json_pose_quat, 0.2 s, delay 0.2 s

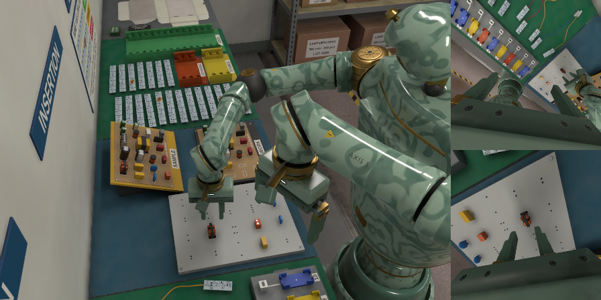R 530 -95 67, 0 0 -100, 98 -18 0, 36. L 437 165 359, 0 0 -100, 50 -87 0, 110. Base. Camera 627 589 931, -14 -72 -68, -98 20 -1
{"right": {"position": [0.530, -0.095, 0.067], "rotation": [0.001, -0.768, -0.641, 0.003], "gripper": 0.036}, "left": {"position": [0.437, 0.165, 0.359], "rotation": [0.002, 0.966, 0.259, 0.001], "gripper": 0.110}, "base": [0.000, 0.000, 0.000]}

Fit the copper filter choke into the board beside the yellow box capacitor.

{"right": {"position": [0.537, -0.082, 0.051], "rotation": [0.000, -0.708, -0.706, 0.001]}}
